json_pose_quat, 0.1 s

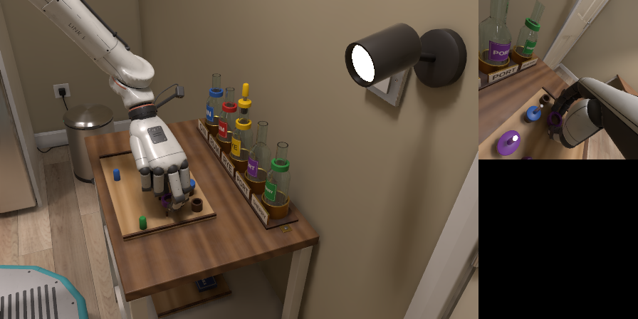R 561 -169 41, -1 -2 -100, 17 -98 2, 35, tips 21 38 176, 35 93 179, 9 97 177, -14 57 89, -30 57 79. Base. Camera 364 -945 690, 36 75 -56, 91 -40 5
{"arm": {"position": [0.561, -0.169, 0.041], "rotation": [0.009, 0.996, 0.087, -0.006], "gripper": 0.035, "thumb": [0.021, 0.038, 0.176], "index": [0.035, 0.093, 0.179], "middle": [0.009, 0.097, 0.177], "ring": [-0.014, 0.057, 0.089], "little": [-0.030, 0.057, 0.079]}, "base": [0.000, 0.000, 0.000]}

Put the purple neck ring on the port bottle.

{"arm": {"position": [0.569, -0.168, 0.078], "rotation": [0.007, 0.995, 0.095, -0.007], "gripper": 0.022, "thumb": [0.022, 0.044, 0.175], "index": [0.033, 0.085, 0.177], "ring": [-0.014, 0.058, 0.085], "little": [-0.029, 0.057, 0.076]}}
